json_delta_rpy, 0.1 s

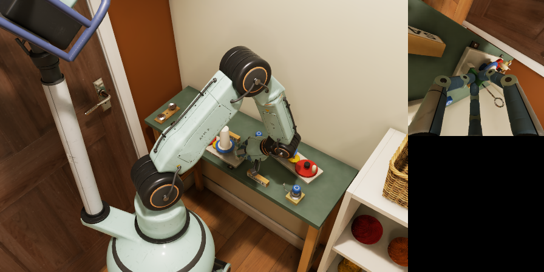R 353 -107 58, 23 69 -69, 20 65 73, 10, tips 0 -10 143, 14 4 144, -14 4 144. Camera -491 -406 1100, 61 32 -73, 39 -92 -8

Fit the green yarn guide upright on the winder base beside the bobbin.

{"arm": {"position": {"x": 0.0, "y": 0.0, "z": -1.6}, "grip": 0.00}}
